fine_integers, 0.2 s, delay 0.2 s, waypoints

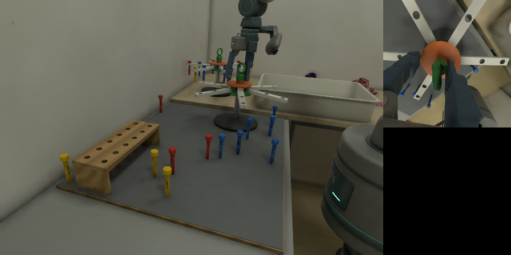R 448 -312 204, 0 -1 -100, -94 -35 0, 56. Base. Camera 485 648 409, 15 -90 -41, -98 -18 3
44844,-31161,20368,25814,-17820,84,5618,0,0,0

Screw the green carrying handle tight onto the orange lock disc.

44877,-31195,20340,25773,-17881,119,1617,51,68,1
